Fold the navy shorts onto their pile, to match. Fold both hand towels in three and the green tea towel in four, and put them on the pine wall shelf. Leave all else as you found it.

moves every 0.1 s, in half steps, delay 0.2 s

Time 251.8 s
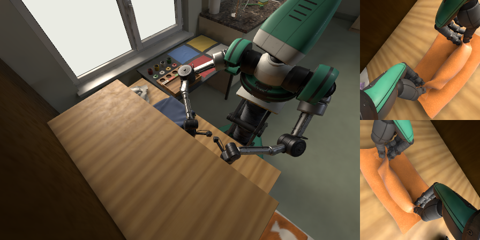C555 R502732349508596526470527408002t517535624i522551626m503551626r488547622l473549609e501665444 L537732321522597514582474552000t515466625i521451625m502450625r488453622l472451609e628695341

Rm503485492
hold
hold
Rt505546474m503485492
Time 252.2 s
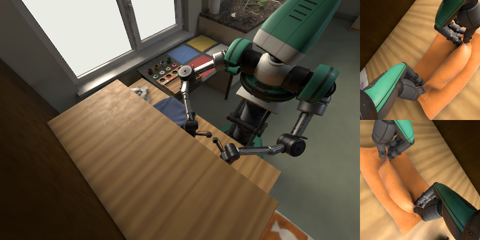C555 R502732349507596525470526408001t517535624i522551626m502550626r488547622l473549609e501665444 L537732321522597513582474552000t515466625i521451625m502450625r488453622l472451609e628695341

hold
hold
Rt505546473
hold
hold
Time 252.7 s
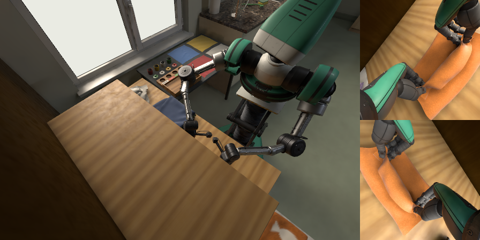C555 R502732349507596525470526408002t518535625i522552626m504551626r488547622l473549609e501665444 L537732321522597513582474552000t515466625i521450625m502450625r488453622l472451609e628695341

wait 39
R500500500t504544476i496472486m501485492r500501500l500501500 Lt506454475i497524487m503512493r500499500l500499501
R498500499497502501500t501528488i498487494m500498496r499510501l498509501 L498500499499500502500t503470487i499510495m502501497r499491501l497491502
R499500497493502502500t498499498i499511499m500511498r499520501l498521502 L497500497498498506500t500500498i500487500m501486500r499476502l498478502
R499500497490502503500t497481500i499523500m500524500r499528500l500524501 L497500497495498507500t499519500i499476500m499476500r499473501l501471500
R498500495490502503500t497476500i498523499m501520499r500521500l501519499 L497500497495498509500t499523500i499474499m500478499r501482499
R498500495490504503500t498477501i499520499m500519500r501512499l501508499 L494500498494498511500i499480499m500483499r501491498
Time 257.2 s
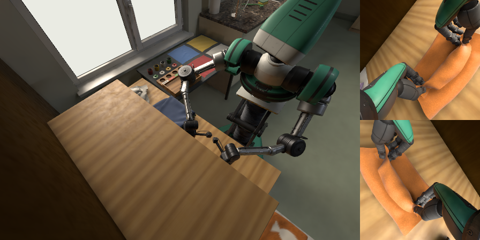C555 R502733349507597523469524408006t517537623i522557626m504558625r487560622l470563611e500665445 L537733320520597513582477553006t516464624i522444626m504441625r487438623l470437611e629696341

R498500495488504504500t500492500i500508499m500508500r501505499l501507499 L495500496494498511500t500507500i500492500m500493500r501495499l501496499
R498500495488504504500t500499500i501502500m500503500 L495500496494498511500i500499500m500498500
R498500495488504504500t501502500 L495500496492498510500r500497500
R498500495488504504500i500499500m500499500 L497500497492496510500m500501500
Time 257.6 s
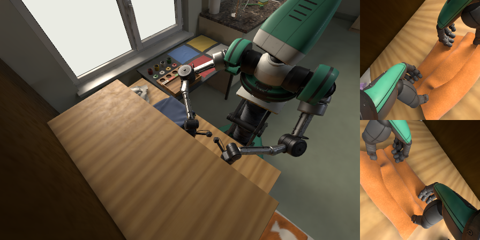C555 R501733347505599515466516407051t515513624i521579625m504579625r487577621l472578610e500666447 L535733319513599509582484554049t515485625i521421625m504421625r488424622l473420610e632697341

R498500495488504504500 L497502497494496511500
R498500495490504505500t500501500 L495500496494498511500
R497500497490504503500t500502500 L495500496495498509500
R497502497490504503500 L496502499495498507500
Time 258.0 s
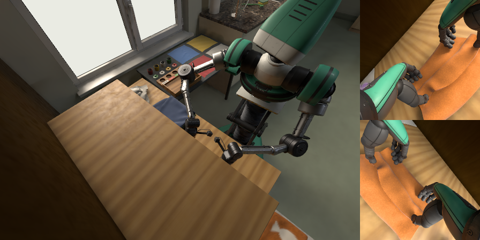C555 R501733346502600507464507407049t515515624i521578625m504578625r487578621l473580610e500667450 L534733318506600504582493557048t515485625i521422625m504422625r488422622l473420609e634699342

R499502497493502502500 L496502499496498505500
R499502497495502502500 L499500497496500505500
Rt500502500
L501500498t500499499
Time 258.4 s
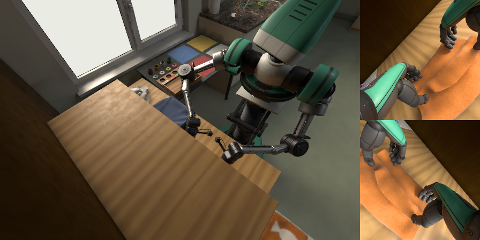C555 R500733345501600501462501408048t515515624i521578625m504578625r487578621l473580610e500668451 L533733318501600501582499558048t515485625i521422625m504422625r488421622l473420609e636700343

R500500500
R500500500
Lt500499500
R500498500495500502500e499494504 L500498500499498504500
R498498499490500503500 L501498498495498509500
R496496499485502505500 L501496496491498514500
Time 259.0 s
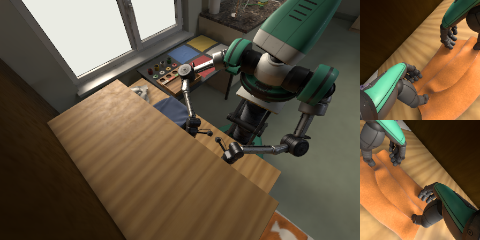C555 R500733345500600500461500408047t515516624i521578625m504578625r487578621l473580610e500668452 L533733317500600500582500558047t515484624i521422625m504422625r488421622l473420609e636700343

R495496496479502509500 L500496494487498517500e528510500
R494494493476504512500 L500494489483496522500
R490496492474504514500 L499496487483496523500
R489496489474504512500 L497496486483496522500
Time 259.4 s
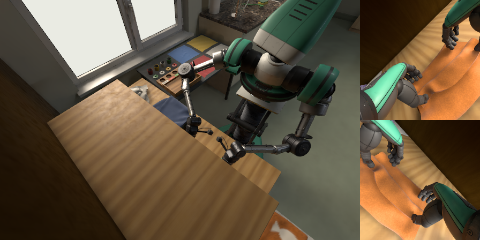C555 R499732344494599487460485409047t515516624i521578625m504578625r487578621l473580610e500669456 L533732316488599491580515559047t515484624i521422625m504422625r488421622l473420609e641702343

R487498489478502509500 L496498483487498519500
R484502485485502505500 L491500478491498512500
R480502480 L487500472
R479502475 L483500470499500502500t499500501
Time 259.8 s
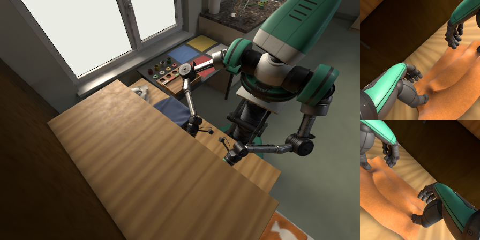C555 R497731341488596473461471413047t515516624i521578625m504578625r487578621l473580610e502673458 L532731313476596482576529558047t515484624i521422625m504422625r488421622l473420609e645704345

R478502473 L483502470
R479504475 L486502469
R481502476 L486500469
R479504475 L485502471
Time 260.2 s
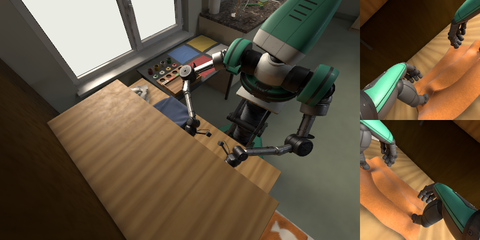C555 R492731336488595472460470413046t515517624i521578625m504578625r487578621l473580610e502673454 L528731306475595482576531558047t515484625i521422625m504422625r488421622l473420609e642702344

R479504475t499500500 L485502471
R482504478t499499500e500494477 L486502474t499500499
R484504481 L489500477
R487502484 L492500482
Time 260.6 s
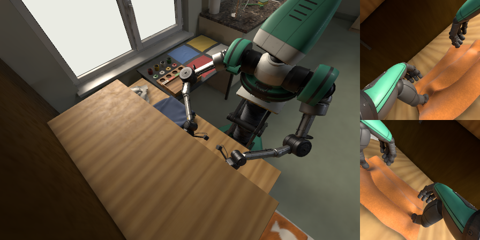C555 R489732331488595472460470413046t516517624i521578625m504578625r487578621l473580610e502673449 L525732300476595482576531558047t515484625i521422625m504422625r488421622l473420609e638700342

R491504490 L494502487
R494504493 Lt499501500
Rt498499500 L499502497
hold
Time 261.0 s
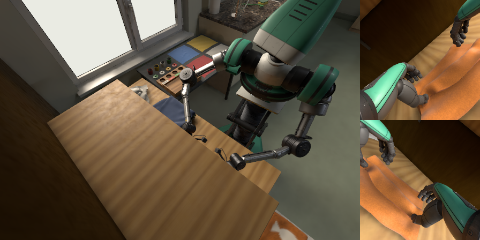C555 R487731329487595472460469413047t516516624i521578625m504578625r487578621l473580610e502672446 L524732298475595482576531558047t515484624i521422625m504422625r488421622l473420609e636699341

hold
hold
R499496502t498496500i500502500m500503500r500503500l500503499 L500492500t498504500i500498500m500497500r500498500l500497500
R499486502t497496501 L500482500
R501476503 L500470500t498504500m500498500
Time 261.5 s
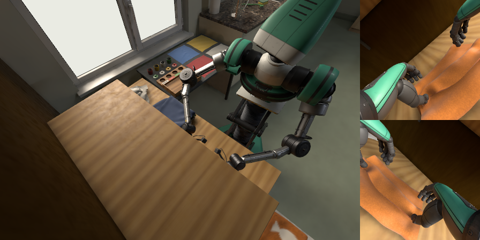C555 R487731329487595472460469413048t516516624i521578625m504578625r487578621l473580610e502672446 L524731298475595482576531558047t515484624i521422625m504422625r488421622l473419609e636699341

R504470506t498496500l500501500 L502466505r500499500
R514470514503498499500 L513468518501500496500t501500500
R520474520507496498500t501501499 L523476530505500493500t501499500e518498492
R528482528508494496500t502502500 L532484540505500491500
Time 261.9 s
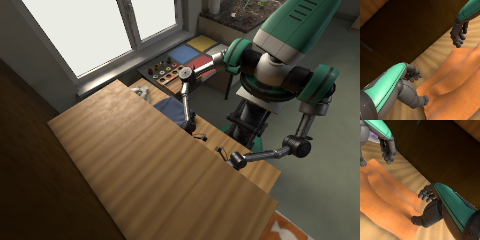C555 R488726330487595473460470413054t513511625i521580625m504581625r487581621l473583609e501670449 L525725299476595482576530558053t514488624i521420625m504420625r488419622l473417609e637698340

R533488532508494496500 L536488546505502493500
R534494534510496497500 L537496548507502492500
R532498533510498497500 L534500547507500492500
R531502531508498495500 L530504539505500491500
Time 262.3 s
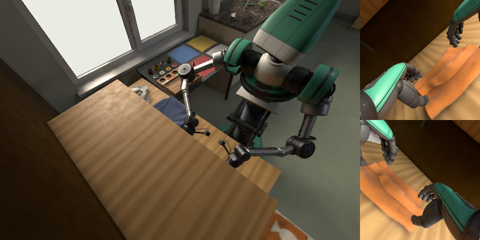C555 R494723336490597478463476410052t515513625i521580625m504581625r487581621l473583609e500667453 L532723308481597485577524558052t515487624i521420625m504420625r488419622l473417609e643700340

R526506527508498496500 L525506535505500493500
R522506521505498498500e497490507 L518504526504500495500
R514506514505498498500e498492506 L512506519503500497500
R508502507e499496502 L507504509
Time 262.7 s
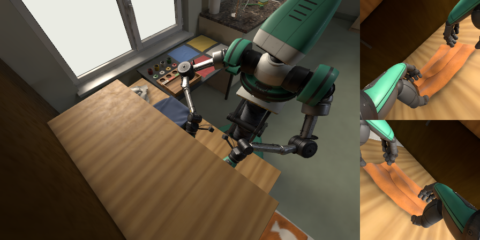C555 R500725342493598483463481409052t515513625i521580625m504581625r487581621l473583609e499666456 L538724316485598489578518560052t515487624i521420625m504420625r488419622l473417609e646701341

L503502503501500498500
hold
hold
R499500502500502500500 L498502499
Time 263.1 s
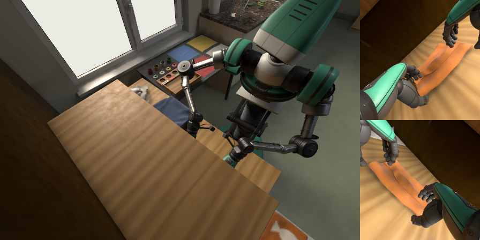C555 R501725343493598484464482409052t515513625i521580625m504581625r487581621l473583609e499666457 L538725316486598489578518560052t515487624i521420625m504420625r488419622l473417609e647702342

R499504502 L499504497
R499510504503504499500 L498508495501500498500
R496512505503504499500 L496514492
R496516505503506499500 L495518492503500499500
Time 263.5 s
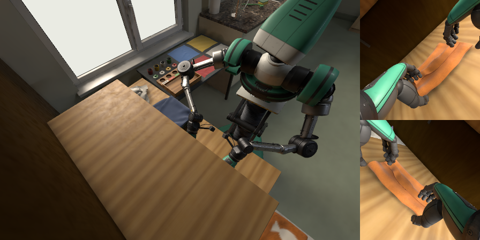C555 R501726343493599484462483409052t515513625i521580625m504581625r487581621l473583609e499666457 L538726316487599489578517560052t515487624i521420625m504420625r488419622l473417609e646702342

R496518505503506499500 L496520494503500499500
R499520504503506499500 L496520494503500497500
R499520504503506499500 L497520497
R499520502 L499520497
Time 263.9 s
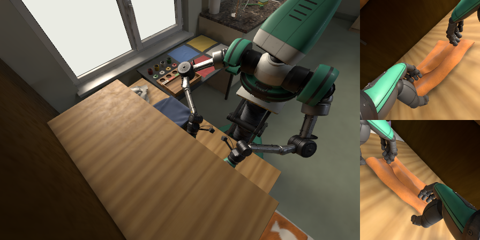C555 R500730344494599486458485410052t515513625i521580625m504581625r487581621l473583609e500667456 L537730314488599491579515560052t515487624i521420625m504420625r488419622l473417609e645702342

R500520500 L500522500
R500518500 L500520500
R500516500 L500518500
R498512499 L501512498
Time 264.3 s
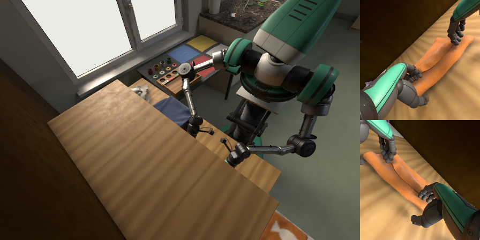C555 R500734345494599487457486411052t515513625i521580625m504581625r487581621l473583609e501669456 L537734314489599492579514560052t515487624i521420625m504420625r488419622l473417609e645702343

R499508497 L500508500
R500504500 L500504500
hold
Ri500501500
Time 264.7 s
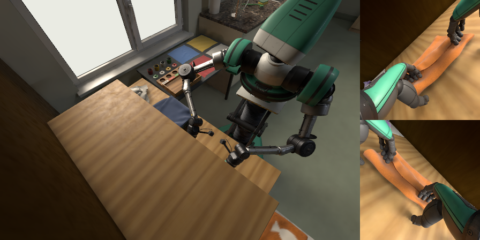C555 R500735344494599487457485411052t515513625i521580625m504580625r487581621l473583609e501670455 L537736314489599491579514560052t515487624i521420625m504420625r488419622l473417609e645703343

hold
R500502500
Li500499500
Rt500502499i500497500m500497500r500497500l500496500 Lt500497500i500502500m500502500r500503500l500502500
R499502497t500505500i500495500m500495500r500495500l500494500 L499500497t500495500i500505500m500505500r500505500l500504500
R498502495 L495500496r500505500
R498502495t500504500i500495500m500495500r500495500l500494500 L495500496t500495500i500505500m500505500r500505500l500504500
R498502495499500502500t500504500i500495500m500495500r500495500l500494500 L495500496499500502500t500496500i500505500m500505500r500505500l500504500
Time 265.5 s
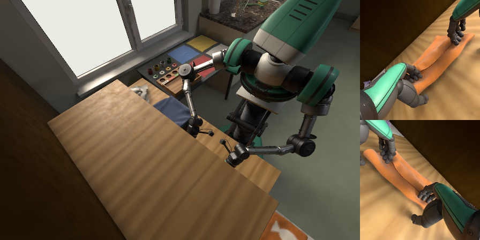C555 R499735344494599487457485411044t515518624i521577625m504577625r487576621l473577609e501670455 L536736314489599492579514560044t515483624i521424625m504424625r488424622l473421609e645703343

R498500495497500501500t500504500i500495500m500495500 L495500496497500503500t500496500m500505500r500505500l500504500
R498502495496500500500t500504500i500495500m500495500r500496500l500495500 L495500496497500503500t500496500i500505500m500505500r500505500l500504500
R498502495495500502500t500504500i500495500m500495500r500496500l500495500 L497502497497500503500t500496500i500504500m500505500r500505500l500504500
R498502495495500502500t500504500i500495500m500495500r500496500l500495500 L497502497496500505500t500496500i500504500m500505500r500505500l500504500
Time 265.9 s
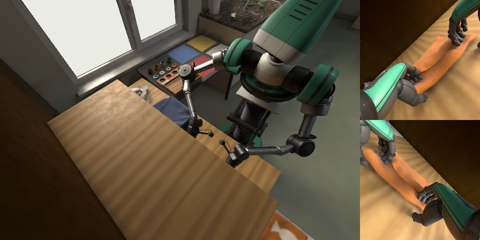C555 R499735343493599485457483411036t515521624i521572625m504572625r487572621l473572609e501671454 L535736313487599490579516560035t515479624i521429625m504429625r488429622l473425609e645703343

R498502495495502502500t500504500i500495500m500496500r500496500l500495500 L495502496495500507500t500496500i500505500m500505500r500505500l500504500
R498502495494502504500t500504500i500495500m500496500r500496500l500496500 L495502496495500507500t500496500m500505500r500505500l500504500
R497502497492500505500t500505500i500495500m500496500r500496500l500495500 L495504496495500507500t500496500i500504500m500505500r500505500l500505500
R497502497490500505500t500505500i500495500m500496500r500496500l500496500 L497502497495500507500t500496500i500505500m500505500r500506500l500505500
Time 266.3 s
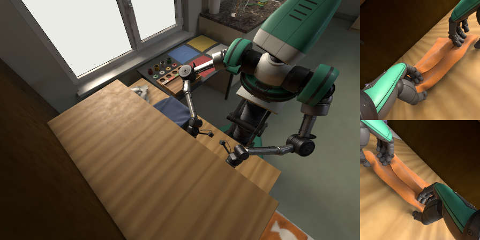C555 R498735341490598480457478412025t515526624i521565625m504566625r487566621l473565609e502672455 L534736312482598487578522559024t515474624i521435625m504435625r488436622l472431609e645703344

R497502497490500505500t500505500i500495500m500496501r500496500l500496500 L497502497495500509500t500495500m500505500r500506500l500505500
R498502495490500505500t500505500i500495500m500496501r500496500l500496500 L497504497492500510500t500495500i500504500m500505500r500506500l500506500
R498502495490500505500t500505500i500495500m500496500r500496500l500496500 L495504496492500510500t500494500i500505500m500506500r500506500l500506500
R497502497490500505500t499505500i500495500m500495500r500496500l500496500 L497504497492500510500t499494500i500505500m500506500r500506499l500506500
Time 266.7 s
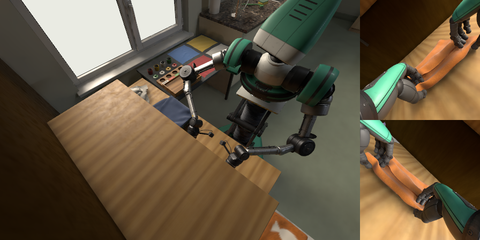C555 R498735340487596474458471414014t516532625i521560626m504561625r487562621l473560609e502674456 L533736311477596483577529558017t516471625i521439625m504439626r488441622l472436609e647704345

R497504497492500504500t499505500i500494500m500495500r500496500l500496500 L497504497t499493499i500505500m500506499r500507499l500506500
Rt499506500i500494500r500496500l500496500 Lt499497499i500506500m500507499r500506499l500506500
Rt500506500i500493500m500495500r500496500l500495500 Li500507500m500507499r500505500l500506500
Rt500508499i500492498m500494499r500496500l500495500 Li500508499m500507499r500505500l500506500
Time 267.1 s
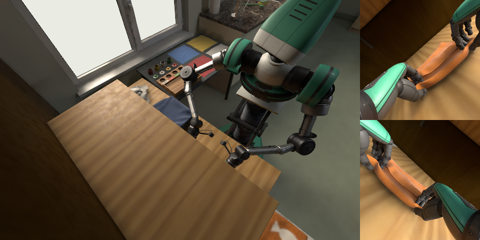C555 R497735340485594469459466415007t515535625i521556626m504557626r487557621l473555609e503676457 L533736311473594479575534556012t516469625i521442626m504443626r487448622l472444610e648705347

Rt500504499i500492498m500494499r500495500l500495500 Li500509498m500508498l501505500
R500506500i499496499m500493499r500495500 Lt500487497i499508497m501505497
Rt501516495i499492497m500496498r500494500 Lt502470489i498517493m501509495
Rt503534486i498484493m500492495r500495500 Lt504455478i497524488m501513493
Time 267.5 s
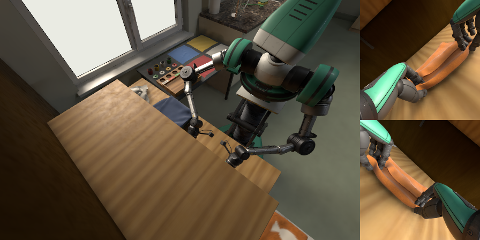C555 R497735340485594469459465415004t515534626i522552626m504554627r487552622l473550609e503676457 L532736311473594479575534556009t516471625i522448626m504447626r487452622l473450610e648705347

Rt506547474i497475487m501488492 Lt505453474i496527486m501514492
Rt507549471i496473486m501487493
Ri494474486m501487493 Lt505456475i496528486m503513493
Lt505456475m501514493
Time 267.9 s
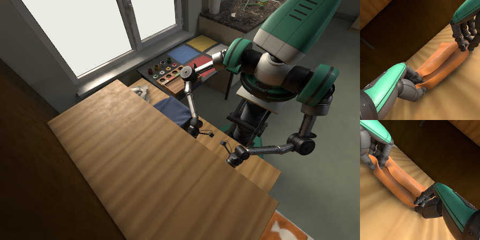C555 R497735340485594469459466415000t514540625i522553626m505553626r487547622l473549609e503676457 L533736311473594479575534556002t517465624i522448626m504448625r487452622l473451610e648705347

Ri496472486
R498502499m500486493 L501506498500498500500t504455474m498515492
R498500499500500500500 L501502498i496528485
R498494499497500501500i496472485 L500498500499500502500
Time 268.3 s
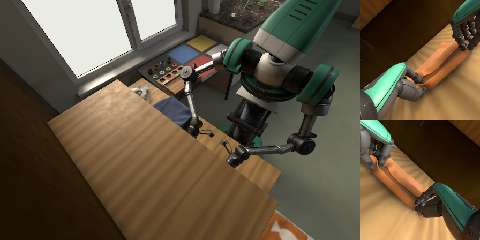C555 R497735340485594469459466415000t514540625i522553626m504553626r487547622l473549609e503676457 L533735311472594479575535557002t518466624i522449626m507449626r487453622l473451610e648706347

R498488499t508546471i496472485 L501490498
R499482502495500502500 L503484499497500503500
R499476502 L503476499496500505500
R501478503495500502500 L501476503
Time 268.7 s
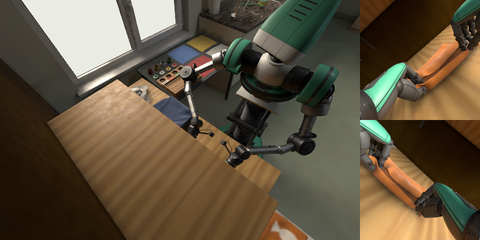C555 R497733339484593467460464416000t513541625i522553626m501553626r487547622l473549609e503676459 L533734311471593478574536556002t517466624i521448626m504449625r487453622l473451610e649706347

R500478500495500502500 L500476500499500504500
R500484500 L500482500497500503500t505455474
R500486500497500501500 L500486500
R500490500 L500492500499500502500
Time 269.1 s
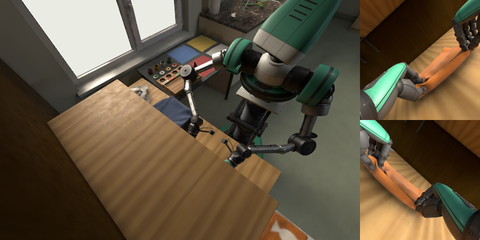C555 R497729340483592464460461417000t513541625i522553626m501553626r487547622l473549609e503675460 L533729311468592476573540555002t517465624i521448626m504449626r487453622l473451610e650706347

hold
hold
hold
R500496500 L501494503
R502490501 L501488503
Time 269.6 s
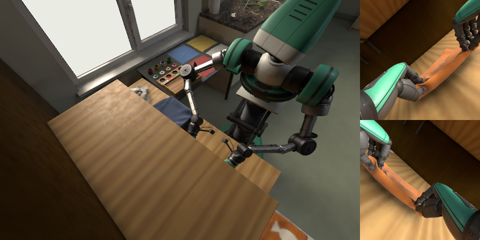C555 R497728340483592464460460418000t513541625i522553626m501553626r487547622l473549609e503675460 L533728311468591476573540555002t517465624i521448626m504449626r487453622l473451610e650706347

R502482501 L502482501
R502476501 L502476501
R501472503 L502470501
R503470503 L501468503
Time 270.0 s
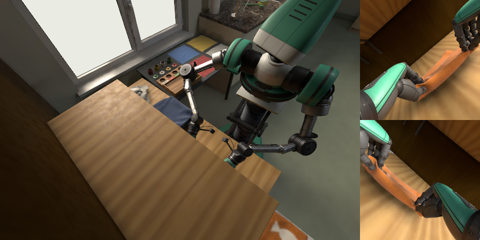C555 R497725340483591464460460418000t513541625i522553626m501553626r487547622l473549609e502674461 L533725311468591476573540555002t517465624i521448626m504449626r487453622l473451610e650705346

R505468504 L503466503
R505466504499500502500 L505468504
R504468506 L505466504
R506468507 L505468504
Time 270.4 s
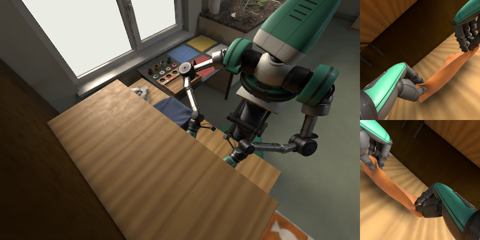C555 R498718340482591463460459418000t513541625i522553626m501553626r487547622l473549609e501671462 L533718312467591476573540555002t517465624i521448626m504449626r487453622l473451610e649704345

R507468509e493480508 L504466506
R507468509 L508468507
R509470510 L509468510
R511470511 L509470510
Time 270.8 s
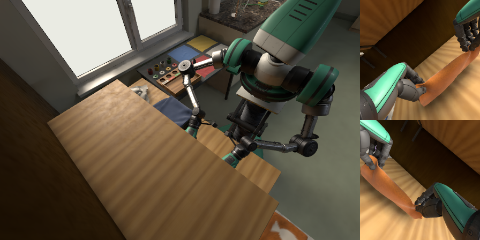C555 R499712342482591463460459418000t513541625i522553626m501553626r487547622l473549609e500668464 L534712313468591476573540555002t517465624i521448626m504449626r487453622l473451610e649703343

R510472512 L509472510
R511476511 L509476510e503494493
R507482509 L508482507e503494493
R504486506 L504488506e502496494
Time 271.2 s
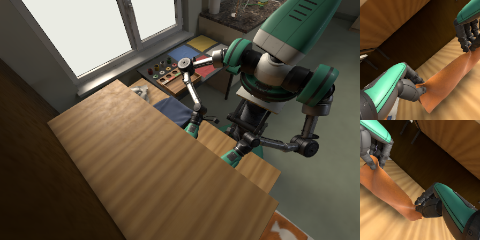C555 R501707344482591463460459418000t513541625i522553626m501553626r487547622l473549609e500666466 L536706315468591476573540555002t517465624i521448626m504449626r487453622l473451610e649703342

R501492503 L501492503
hold
L500498500
hold
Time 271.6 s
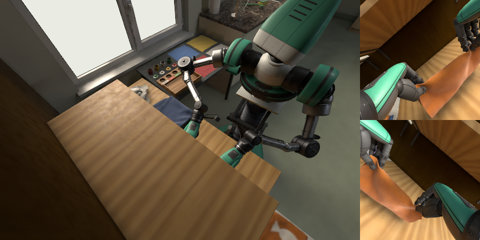C555 R502705345482591463460459418000t513541625i522553626m501553626r487547622l473549609e500665466 L537705315468591476573540555002t517465624i521448626m504449626r487453622l473451610e649702341

hold
hold
L502500501
hold
L502498501
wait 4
R505502504498500499500 L503504503497500501500
R507508509496500500500 L507508509497500503500
R512514513495502502500 L512514513496500505500
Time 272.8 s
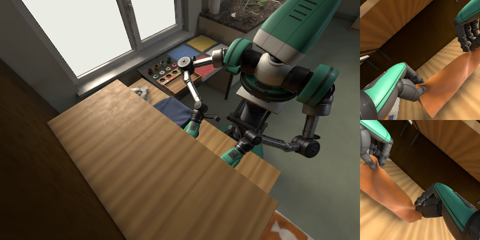C555 R502705345482591463460459418000t513541625i522553626m501553626r487547622l473549609e500665467 L537705316467591475573541555002t517465624i521448626m504449626r487453622l473451610e650702342

R515516516492502504500 L517518517495500507500
R518522520492502505500 L518524520493500508500
R519526522489504507500 L519528522492500510500
R521530525489504507500 L520530520492498510500
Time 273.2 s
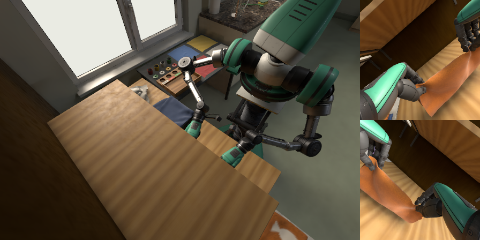C555 R505708348480589459460454421000t513541625i522553626m501553626r487547622l473549609e501668470 L540708319463589472571546553002t517465624i521448626m504449626r487453622l473451610e655705345

R521530523490504505500 L520530520492500510500
R519530522490502505500 L520530520493500508500
R518530520490502505500 L519532518495500509500
R518532520489504507500 L517534517495500509500
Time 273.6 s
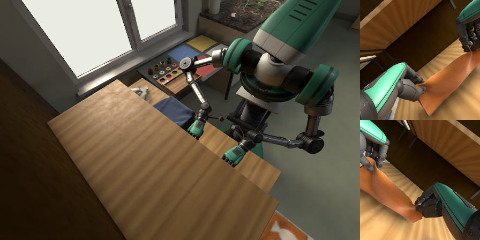C555 R509715352475585453460447425000t513541624i522553626m501553626r487547622l473549609e503672474 L544714323458584467567554551002t517465624i521447626m504449626r487453622l473451610e663708351

R518532520489504507500 L517534517493500508500
R518534520489504507500e510516508 L517532517493500508500
R516534519490504505500t509545472e510516508 L515532516495498509500e526506529
R516534519490504505500 L514534514495498509500e523506530
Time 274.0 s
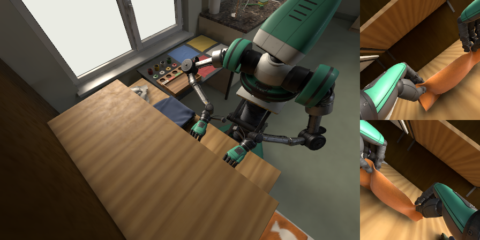C555 R512721356470580447461439430000t513541624i522553626m501553626r487547622l473549609e506676477 L547721326453580464564560548002t517465624i521447626m504449626r487453622l473451610e670710357

R516534519490504505500 L512534513493500508500e522508534
R515530516492502505500 L511532511495500507500
R512528513492502505500 L511528511496500505500
R507522509494502504500 L508520507496500505500
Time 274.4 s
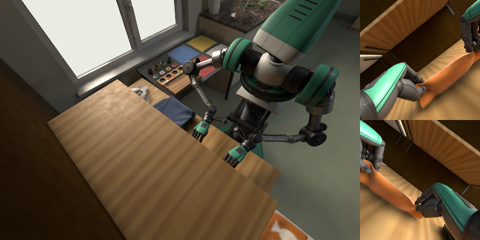C555 R516728360467575442462434436000t513541624i522553626m501553626r487547622l473549609e508680478 L549727329449576461561565546002t517464624i521447626m504449626r487453622l473451610e674711364

R506516507495502502500t509545472i496471485m504486492 L506516507
R503506503
R502504501
hold
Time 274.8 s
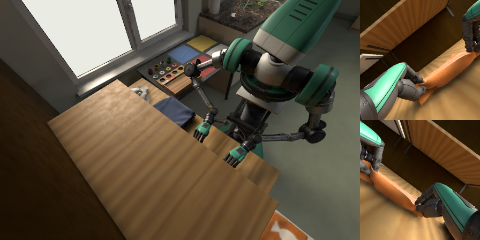C555 R517731361464572440463430439000t513541624i522553626m501553626r487547622l473549609e510683478 L550731330447574459559567545001t517464624i521447626m504449626r487453622l473451610e675712368

R500500500
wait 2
R498500499
R497502497503500499500
R496502494506500496500
R496502494508500495500
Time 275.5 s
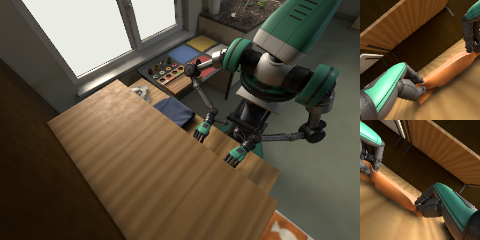C555 R517731361465572440463431438000t513541624i522553626m501553626r487547622l473549609e510683478 L550731330447574459559567545001t517464624i521447626m504449626r487453622l473451610e675712368

R494504493510500495500
R493504491510498495500
R492500488511498493500
R492498488511500493500
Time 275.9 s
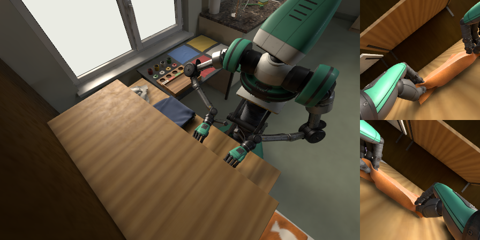C555 R516732360467577445461436434000t513541624i522552626m501553626r487547622l473549609e509682477 L550731330447574459559567545001t517464624i521447626m504449626r487453622l473451610e675712368

R492498488513500494500
R492500488513500494500
R490498486511500493500
R490498486511500493500
